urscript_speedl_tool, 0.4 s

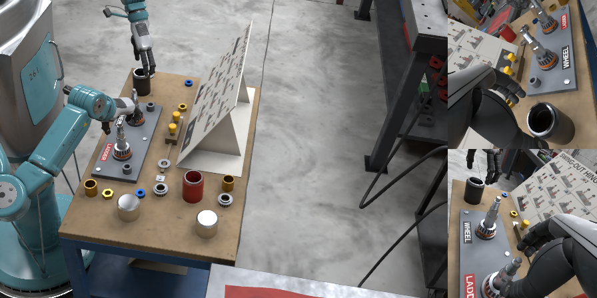R -211 985 1057, -13 97 21, 75 -4 66, 54, tips 15 12 125, 21 81 126, 4 81 125. L -183 1016 1381, 0 100 0, -47 0 88, 72, tips 15 -3 125, 21 -90 126, 4 -90 125. Base. Camera 1123, 6 71 71, 100 -8 0

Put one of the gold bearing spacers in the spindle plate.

speedl(in_tool([-0.068, -0.166, -0.037, 0.09, -0.28, -0.33]), a=5) # right
rq_move(113) # right
set_thumb([0.000, 0.000, 0.000]) # right
set_index([0.000, 0.000, 0.000]) # right
set_middle([0.000, 0.000, 0.000]) # right
speedl(in_tool([0.000, 0.000, 0.000, 0.00, 0.00, 0.00]), a=5) # left
rq_move(63) # left
set_thumb([0.000, 0.000, 0.000]) # left
set_index([0.000, 0.000, 0.000]) # left
set_middle([0.000, 0.000, 0.000]) # left
set_base([0.000, 0.000, 0.000])
